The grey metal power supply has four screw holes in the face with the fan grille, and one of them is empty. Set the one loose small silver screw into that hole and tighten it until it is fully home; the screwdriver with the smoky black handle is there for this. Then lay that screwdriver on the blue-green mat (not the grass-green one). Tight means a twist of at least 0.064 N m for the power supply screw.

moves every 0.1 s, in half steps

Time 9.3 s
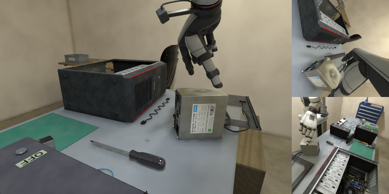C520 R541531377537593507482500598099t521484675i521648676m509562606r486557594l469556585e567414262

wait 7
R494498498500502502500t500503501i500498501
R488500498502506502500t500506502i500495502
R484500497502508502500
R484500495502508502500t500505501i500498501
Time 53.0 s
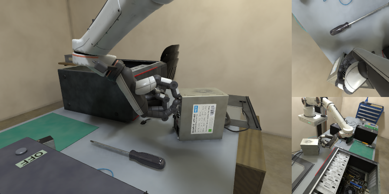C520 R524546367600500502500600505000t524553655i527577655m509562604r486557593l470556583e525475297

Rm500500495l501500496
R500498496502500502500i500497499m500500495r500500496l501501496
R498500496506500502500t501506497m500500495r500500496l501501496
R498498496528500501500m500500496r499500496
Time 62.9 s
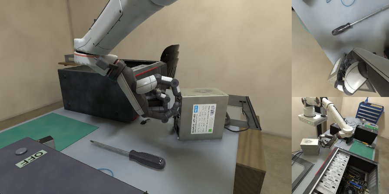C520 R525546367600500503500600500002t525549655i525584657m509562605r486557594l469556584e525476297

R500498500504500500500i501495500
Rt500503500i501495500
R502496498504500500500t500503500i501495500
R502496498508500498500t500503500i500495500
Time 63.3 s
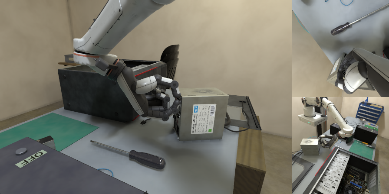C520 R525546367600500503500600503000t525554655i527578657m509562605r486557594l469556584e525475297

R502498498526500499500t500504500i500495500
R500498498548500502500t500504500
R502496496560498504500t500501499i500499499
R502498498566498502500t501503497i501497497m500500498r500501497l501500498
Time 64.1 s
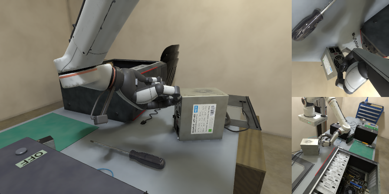C520 R525545367600501502498556583000t524555654i527575656m509562599r486557588l470557579e523458287

R500498496594498501500m500500496r499501497l500501497
R500498496600498499500
R500500498586500499500t500502499i500498499m500500499r500501499l500500499
R500502498548500498500t499500500i500499500m500500502r501499501l500499501
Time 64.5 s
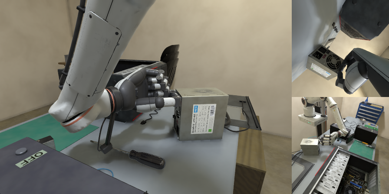C520 R525545367600502503497494600000t523554655i526575657m509562596r486558586l469557577e518465285

R500502498496500496500t500499500i500501500
R502500500438500494500t501498500i500502500
R502498500406500497500t501497500i500503500
R502498500402500501500t500496500i499505500m500500501r500500501l501500501
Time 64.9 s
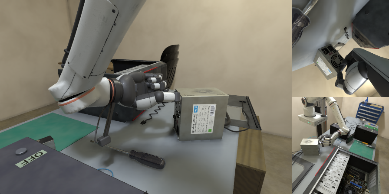C520 R525545367600498502499541591000t524552655i526578657m509562598r487557587l469556578e520461285

R500500500410500503500t500496500i499507500m500500503r499500503l501500502
R502498500418500501500t500498500l500500502
R502498500424500502500m499500503r500500503l500500502
R504498500426502502500t500506500i500496500m499500505r500500504l501499504
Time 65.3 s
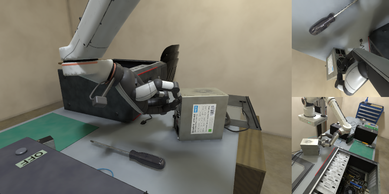C520 R524546367600499504499587550002t524549655i526584657m509562602r486557591l469556581e524461289

R502498498436502502500t500507500i500495500l501499504
R502500498442502500500i500495500
R504500498444502498500t501499500i501494500
R504500498452502498500i501494499
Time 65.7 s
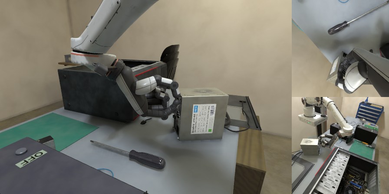C520 R524546367600500504500600507000t524553655i526578658m509561605r486557594l470555585e525471295

R504500498474502499500t500500499i500499499
Rt500505498i501498498m500500499r500500498l500500499
R504498496504502498500t500507497i501496497m500500495r500500496l501500496
R502498496t501507497i501495497r500500496
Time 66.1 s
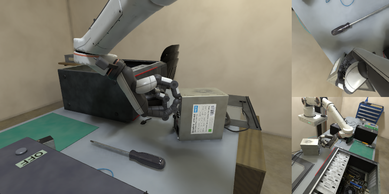C520 R525546367600500503500600502000t524554655i527576656m509562602r486557591l470555582e525476297

R502500496504500500500m500500495r500500496l501501496
R502498496512500500500m500500496r500500496l501501496
R502498498532500499500m500500496r500501496
R502498498552500500500m500500496r500501496l500501497
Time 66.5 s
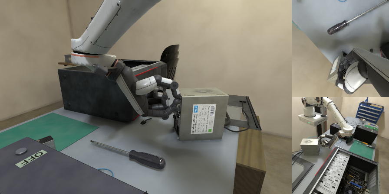C520 R525546367600499502501598518000t524554655i527576656m509562596r486557586l471557577e525472296

R502496498560498502500m500500496r500501496l500501497
R502496498566498504500i500495498m500500496r499501496l500501497
R502498498572498502500m500500496r499501497l500501497
R502498496576498502500
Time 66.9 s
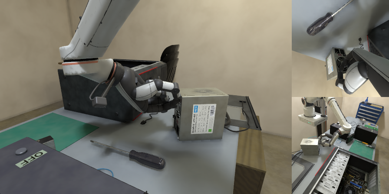C520 R525546367600499502499577564000t524554655i526576656m509562591r486558581l470558574e524460289

R502498496582498503500m500502498r500502498l500501498
R502498496588500501500
R502498496596500499500
R502498496600498499500m500501499r499502499
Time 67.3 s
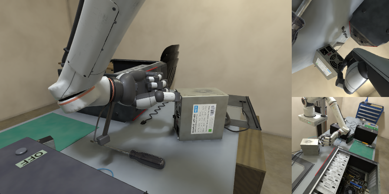C520 R525545367600501502498519598000t524554655i526576656m509564590r486560580l469559572e520460285

R500500498578498499500t501503499i501498499r500501500
R500502498540498497500t499500500i500501500m500499500r500499500
R502502500484500495500t500499500m500499501
R502500500428500496500t500498500i499502500
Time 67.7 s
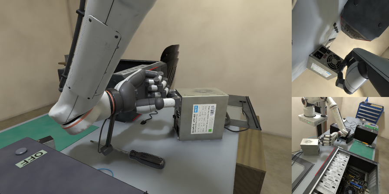C520 R525545367600499503497507600000t523553655i526577656m509563590r486559580l469559572e518465285

R502498500404500497500t500497500i499503500
R502498500404500501500t500494500i499507500m500500503r500499503l501498503
R502498500408500503500t501495500i499508500m500500506r500498509l501497508
R502498500416500503500m500499505l500499506
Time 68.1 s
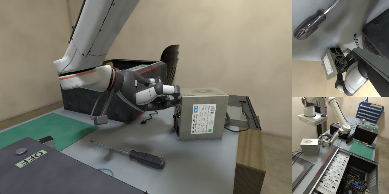C520 R525546367600499503499571570005t524548655i525585656m509563594r486557586l470556578e523459287

R502498500424500502500m500499510r500499504l500499503
R502498500428502502500r500500503l500500502
R502498498438502502500m500500507r500500503l500500504
R504500498444502500500
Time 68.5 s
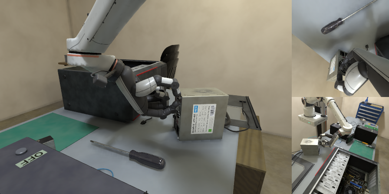C520 R524546367600500503499597526006t524547655i525587657m509562603r486557591l469556582e525465293

R504500498446502498500m500500503r500500503
R504500498454502499500r500500503l501500502
hold
R502498496496502498500l501499501
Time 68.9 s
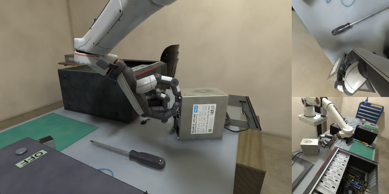C520 R525546367600501503499600500005t524547655i525587657m509561605r486557594l470556584e525476297

hold
hold
hold
R504500498t500505500i500495500
R504500498502500500500
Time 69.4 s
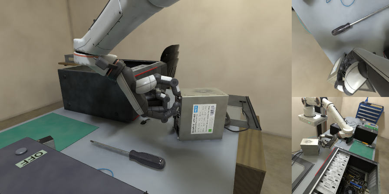C520 R525546367600500503500600500004t524548655i525586657m509561605r486557594l470556584e525477297

R504498498504500500500i501495500
Rt500503500i501495500
R502498498504500500500t500503500i501495500
R502498498508500500500t500503500i500495500
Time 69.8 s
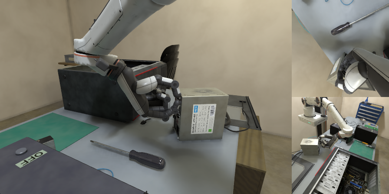C520 R525546367600500503500600503000t524553655i526579657m509562605r486557594l470556584e525475297

R502498498526500501500t500499500i500495500
R502498498548500502500t501501498i500498498m500500499r500500499
R502498498558500502500t501503498i501498498m500500496r500501496l500500497
R500496498564498502500t501504498m500499495r500500496
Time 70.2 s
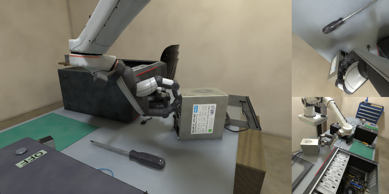C520 R525546367600499502500595532000t524553654i527576656m509562604r486557592l470556583e525466293

R500496498572498502500t500505499m500500495r500500496l501501496
R502496498576498502500i500498499m500500496r499500496l501501496
R502498498582498503500t501504499m500501496
R502498498586498501500m500501497r499501497l500501498
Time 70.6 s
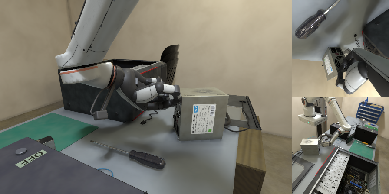C520 R525546367600500502498562579000t523554654i527576656m509562598r486557587l470557578e523458287

R502498498592498499500r500502498
R502498498600500499500
R502500498586500499500t501502499i500499499r500501500
R502502498546498497500t500501500i500500501r500499501
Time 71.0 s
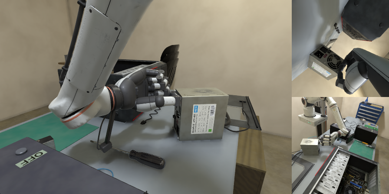C520 R525545367600502502498498600000t523554655i527576656m509563596r486559585l470558578e518465285

R502502498494500496500t500499500i500501500
R502500500440500496500t500498500i500502500
R504500500406500497500t500497500i500503500
R502498500402500499500t500495500i499506500m500500502r500500502l500499502
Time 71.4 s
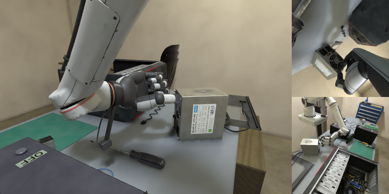C520 R525546367600499502498532595000t524552655i527578656m509563596r486558586l470557578e520461285

R502498500408500501500
R502498500416500503500t500499500m500500503r500500503l500500502
R502498500422500503500i500502500m500500503r500500503l500500502
R502498500428502502500t501505500i500497501m499499507r500500506l501499505
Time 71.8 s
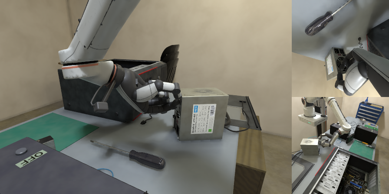C520 R525546367600499503499583556002t524549655i526583656m509562599r486558589l469557580e524460289

R502498500434502502500t501506500i500496501
R502500498442502500500i500495500
R502498496446502498500t500499500i501494500
R504500498454502499500i501494500m500501501
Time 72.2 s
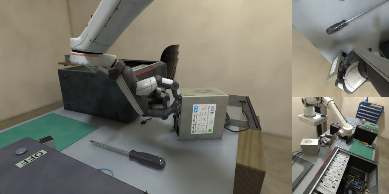C520 R525546367600500504499599512000t525554655i526579657m509561605r486558594l470556585e525471295

R504500498474502499500t500500499i500499499
R504498496494502498500t500505499i500498498m500501499r500500498l500500499
Rt500506498i500497497m500500496r500500496l500500496
R502498496504500498500i500497499m500500495r500500496l501500496
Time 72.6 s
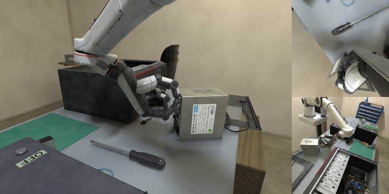C520 R525546367600500503500600501000t524554655i526576656m509562604r486558592l470556583e525476297

R502500498504500500500m500500495r500500496l501501496
R502500498512500500500m500500495r500500496l501501497
R504498498532500501500t501504498m500500496r499501496l500501497
R504498498552500502500m500500497
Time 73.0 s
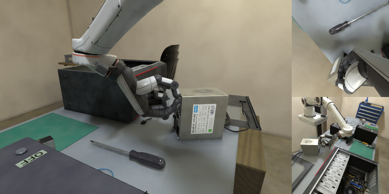C520 R525546367600500503500599513000t524554654i526576656m509562597r486558587l470557578e525471295

R502498498560500502500
R502498498566500502500
R502496498572500502500
R502498498576498502500
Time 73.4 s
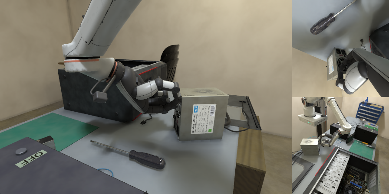C520 R525546367600500502499581558000t523554654i527575656m509562596r486558586l469557577e524460289

R502498496584498501500
R502498496588498501500
R502498496594498501500
R502498496602500499500r500501499
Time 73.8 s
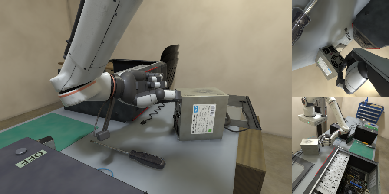C520 R525545367600501502498528596000t523555654i526575656m509562596r486558586l469557577e521460285

R500500498580500499500t501502500i500499500
R500502498538498497500t499500500i500499500r500499500
R502500500484498495500t500499500i500501500r500499500
R502500500430500494500t500498499i500502499
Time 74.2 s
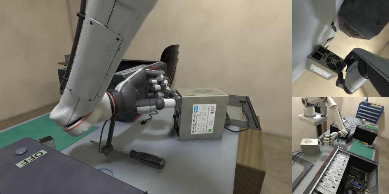C520 R525545367600500503497500600000t523554654i526575656m509562596r486558586l470557577e518465285

R502500500404500497500t501497500i500503500
R502500500402500501500t500496500i499504500
R502498500410500503500t501494500i499508500m500500503r500500503l500500502
R502498502418500503500t501496500i499508500m500500507l500500504
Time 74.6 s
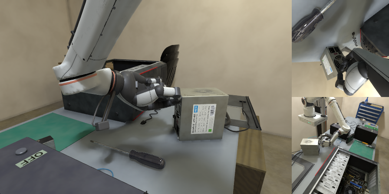C520 R525546367600498503499565576001t523549654i526581656m509562596r486558586l469557578e523459287

R502498500424500502500m500500507r500500503
R502498498428502502500m500499505r500500503
R502498498436502502500m500500503r500500503l500500502
R502498498442502500500r500500503
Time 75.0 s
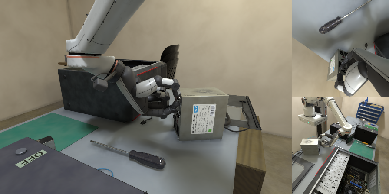C520 R525546367600500503499595531005t524547654i525586656m509561604r486558591l469557582e525465293

R504500498446502498500r500500503l501499502
R504500498456502499500
R504500498478502499500l501499501
Rm500500501l500499501
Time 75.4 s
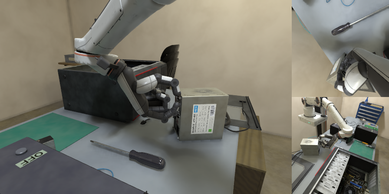C520 R525547367600501503499600500005t524547654i525587656m509562605r486557593l470556584e525476297

hold
R502498496502500498500
Rl501500500
hold
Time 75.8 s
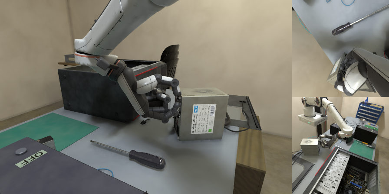C520 R525546367600500503500600500005t524547654i525587656m509562605r486557594l469555585e525476297

hold
R500496498t500505500i500495500
R498496498502500500500
R500498496504500500500i500495500
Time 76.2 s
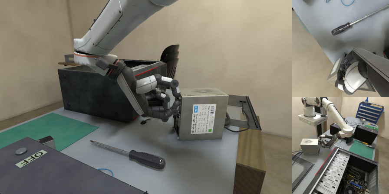C520 R525546367600500503500600501000t524552654i526583657m509562605r486558594l470555584e525476297

Rt500503500i500495500
R502498498502500500500i500495500
R500498498504500500500t500503500i501495500
R502498498t500498500i501495500
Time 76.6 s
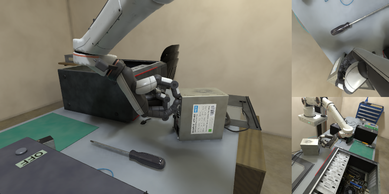C520 R525546367600500503500600504000t524553655i526577657m509562605r486558594l470555584e525475297

R502498498506500500500t500500499i500499499m499500500
R502498498526500501500t501504498i500497498m500500497r500500497l500501497
R500496498550500502500t501507498i501495497m500499495r500500496l501500496
R500496498560500502500t501507498r500500496l501501496
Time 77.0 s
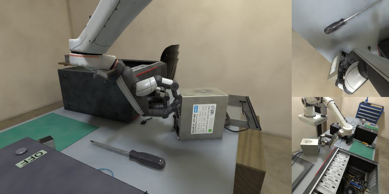C520 R525546367600499502500596529000t524554654i527576656m509561602r486557590l470556581e525468294

R500496498564500502500m500500495r500500496l501501496
R502496496568498502500m500500495r500500496
R502496496574498502500m500500496r500501496l500501497
R502498498580498503500m500500496r500501496l500501497
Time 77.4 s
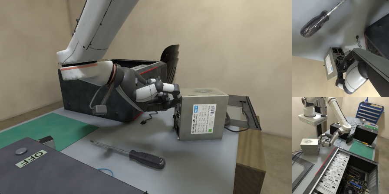C520 R525545367600500501499568573000t524554655i527576657m509561596r486558585l470557577e524459288

R500498498588498501500m500500496r499501496l500501497
R502498496592500499500m500500496r499501496l500501497
R502498496600500499500m500501496l500501497
R500500496586498499500r500502497l500501498
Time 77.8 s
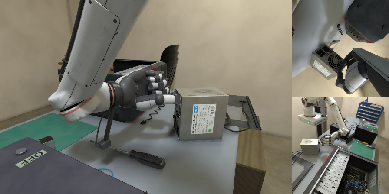C520 R525545367600502502498505600000t523554655i527576657m509562591r486559581l469559573e519462285

R500500496546498497500
Rm500502499r500502499
hold
hold
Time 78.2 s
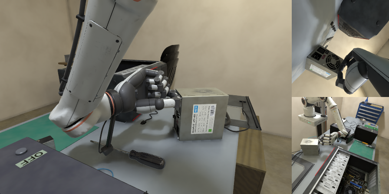C520 R525545367600500503497493600000t524554655i527576657m509564589r486561580l469559572e517466286

R502500498502500498500t501503498i500497498
R502500498496500500500t500501500i500499500m500499500r500499500
R502500500456500499500t500499500i500501500
R502500500416500497500t500498500i500502500
